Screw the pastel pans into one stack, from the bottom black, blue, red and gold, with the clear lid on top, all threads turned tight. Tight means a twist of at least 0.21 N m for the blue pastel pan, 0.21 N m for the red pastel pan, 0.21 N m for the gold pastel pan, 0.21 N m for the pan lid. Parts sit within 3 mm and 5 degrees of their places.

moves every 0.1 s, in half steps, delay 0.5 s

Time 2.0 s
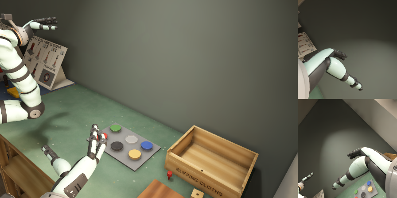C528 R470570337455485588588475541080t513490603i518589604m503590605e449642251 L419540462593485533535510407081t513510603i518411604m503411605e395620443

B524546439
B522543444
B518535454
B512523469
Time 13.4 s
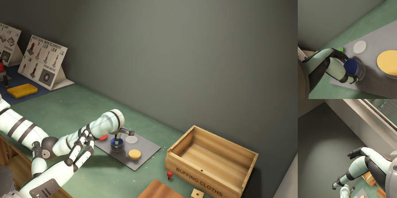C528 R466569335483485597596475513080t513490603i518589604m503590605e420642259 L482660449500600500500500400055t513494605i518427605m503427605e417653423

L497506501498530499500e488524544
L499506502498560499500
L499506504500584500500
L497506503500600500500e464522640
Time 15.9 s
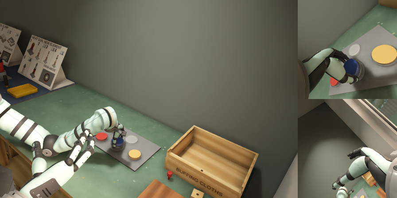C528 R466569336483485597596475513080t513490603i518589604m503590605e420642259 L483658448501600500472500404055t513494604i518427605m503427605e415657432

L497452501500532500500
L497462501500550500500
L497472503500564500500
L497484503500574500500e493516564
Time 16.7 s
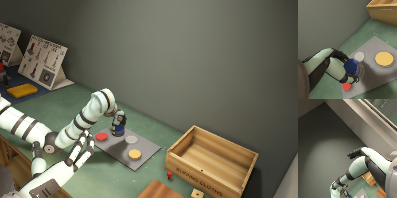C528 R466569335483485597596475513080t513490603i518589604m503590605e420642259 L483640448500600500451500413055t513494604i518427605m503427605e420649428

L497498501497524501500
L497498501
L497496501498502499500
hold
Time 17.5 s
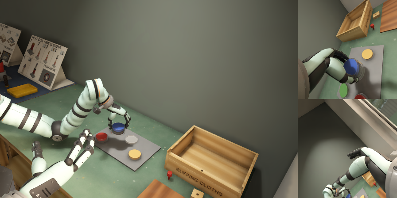C528 R466569336483485597596475513080t513490603i518589604m503590605e420642259 L483638448500600500404500473055t513494604i518427605m503427605e417652450

Le482450604
Le478434599
Le478424588
Le478418575
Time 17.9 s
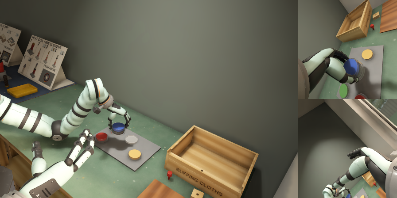C528 R466569336483485597596475513080t513490603i518589604m503590605e420642259 L483638448500600500404500474055t513494604i518427605m503427605e416651451

L496496500e481414563
Le480410552
Le481410540
Le483408528
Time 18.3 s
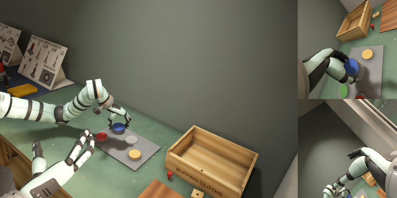C528 R466569336483485597596475513080t513490603i518589604m503590605e420642259 L483638448500600501404500473055t513494604i518427605m503427605e412641472

Le485410516
Le486414508
Le487416500
L497496503e493442495
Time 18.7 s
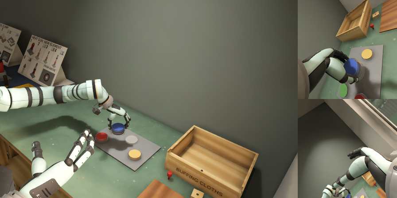C528 R466570336483485597596475513080t513490603i518589604m503590605e420642259 L483638448500600501404500473055t513494604i518427605m503427605e408622487

Le497474497
hold
hold
hold
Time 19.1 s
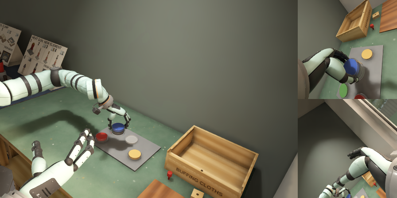C528 R465569336483485597596475513080t513490603i518589604m503590605e420642259 L483638448500600500404500473055t513494604i518427605m503427605e404602491

L497504501500484500500
L497514501500466500500
L497524501500450500500
L497530501500436500500t501465492i498524496m502512498
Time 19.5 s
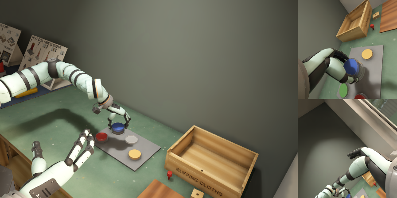C528 R466569336483485597596475513080t513490603i518589604m503590605e420642259 L483638448500600500404500473055t513494604i518427605m503427605e402594491

L497532503500430500500
L495534502501428498500
L496534500503428499500
L497532501502428501500
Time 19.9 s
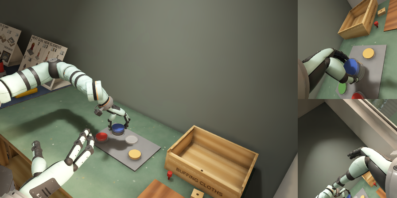C528 R465569336483485597596475513080t513490603i518589604m503590605e420642259 L483640448500600500408500461055t513494604i518427605m503427605e404594489

L497532501500428500500
L497532501500432500500
L496528500502450501500e529490440
L496518500500470500500t504464492e519478449
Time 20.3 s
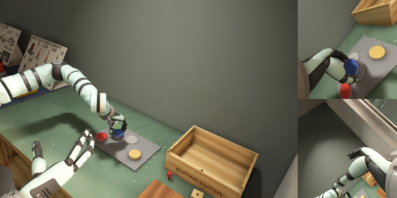C528 R466569336483485597596475513080t513490603i518589604m503590605e420642259 L482648449500600499439499421055t512494604i517427605m504427605e412592480

L497508501501484498500e509488471
L497504501e504502489
hold
hold
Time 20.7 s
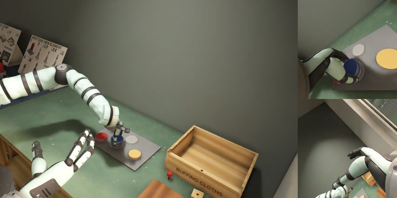C528 R466570335483485597596475513080t513490603i518589604m503590605e420642259 L482656449500600499489499401055t512494604i517427605m504427605e421592468

hold
hold
L497500501
L497504501
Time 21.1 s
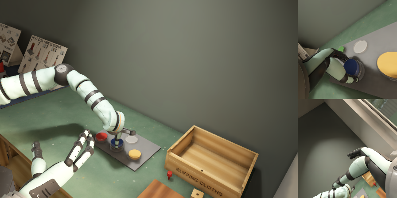C528 R465570335483485597596475513080t513490603i518589604m503590605e420642259 L482660449500600500504500400055t513494604i517427605m504427605e423588461

L497504501
L496504500500506500500
L496506500500532500500
L497508501499560502500
L497508503499584502500
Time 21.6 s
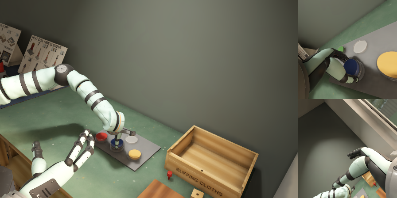C528 R466569335483485597596475513080t513490603i518589604m503590605e420642259 L482660449500600500504500400055t513494604i517427605m504427605e423588461

L497508503497598501500
L497508503497604501500
L497508501500606500500t500464492
L495510502500604500500e445530567
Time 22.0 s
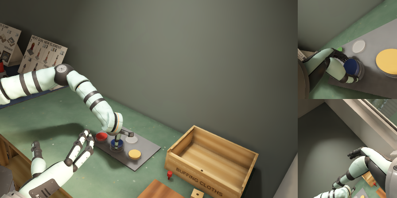C528 R465569335483485597596475513080t513490603i518589604m503590605e420642259 L482661449500600500493500400055t514494604i517427605m504427605e422589463

L495510502497604501500e447522555
L497510503497604501500
L496510505499602502500
L496510505499598502500
